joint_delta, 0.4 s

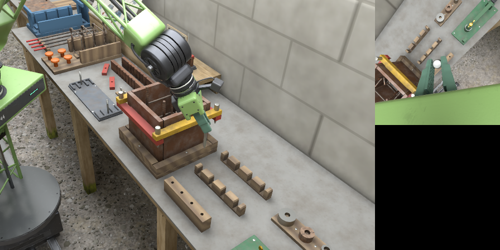R joints 16 37 82 25 41 -52, 1012 -197 335, 44 16 -88, 35 -94 0, 16. Torso joints 623. Base. Camera 1168 -975 950, -21 77 -61, 95 30 5

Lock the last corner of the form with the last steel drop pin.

R462457564550523368484 B500500500
